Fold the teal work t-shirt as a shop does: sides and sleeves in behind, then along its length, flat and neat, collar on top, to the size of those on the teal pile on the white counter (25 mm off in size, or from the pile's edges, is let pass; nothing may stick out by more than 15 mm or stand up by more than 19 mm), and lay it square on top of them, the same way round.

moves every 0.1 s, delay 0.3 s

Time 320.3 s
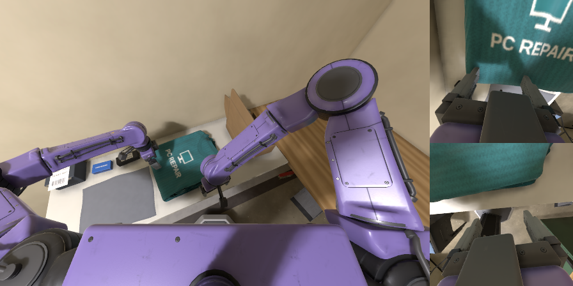C558 R500661290500600500589500546094e557545303 L426663326501600500546500411094e372579268 E500558

L500506500
L500506500
L500506500
L500506500
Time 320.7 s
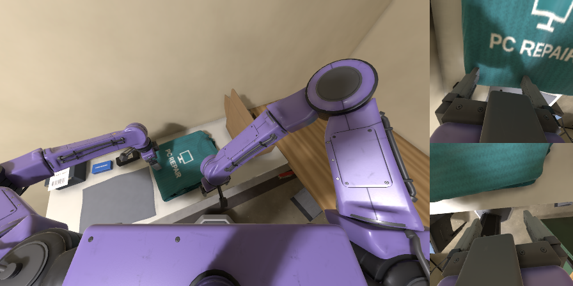C558 R500661290500600500589500546094e556545303 L426665326501600500546500411094e373580269 E500558

L500506500
L500506500
L500506500
L500505499
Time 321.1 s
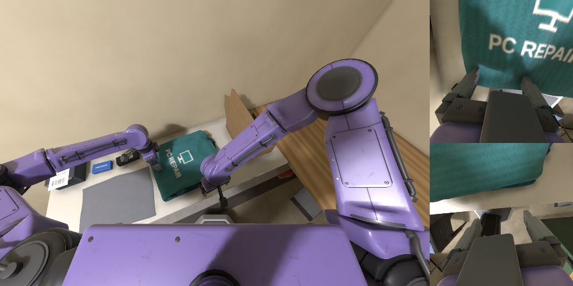C558 R500661290500600500589500546094e556545303 L426668326501600500546500411094e373581269 E500558

L500504499
L500500500500500500500
hold
hold
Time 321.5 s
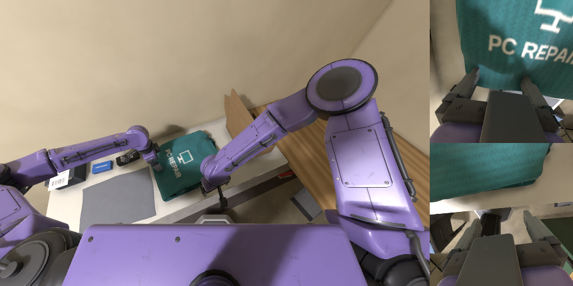C558 R500661290500600500589500546094e556545303 L426669327501600501546500411094e373581270 E500558

hold
hold
hold
hold
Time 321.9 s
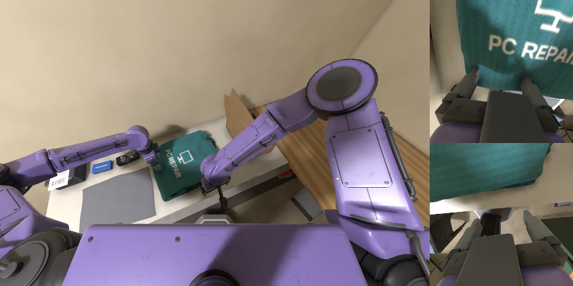C558 R500661290500600500589500547094e556545303 L426668327500600501546501411094e373581270 E500558

hold
R502497500 L500497499
R505495499 L500492499
R508492499 L500486499
R510491499 L500483499
R511490499 L500479499
R513489499 L499477499
R515489500 L499474499
